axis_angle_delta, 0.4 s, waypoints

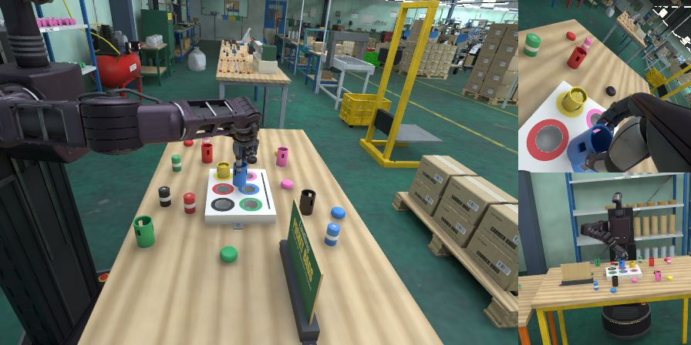R 543 33 973, -1 0 -100, 0 100 0, 34, tips 12 15 105, 21 61 105, 6 62 105, -8 33 49, -18 33 44. Base. Camera 621 -672 1343, -3 88 -48, 100 7 7

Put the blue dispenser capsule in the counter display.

position: 2.8 1.1 -0.7; rotation: -0.34 -0.87 -0.35 0.6; gripper: 1.9; thumb: 0.2 1.7 -0.4; index: -0.2 -0.9 -0.2; middle: 0.0 -0.8 -0.2; ring: -0.1 0.2 -0.2; little: 0.0 0.1 -0.1
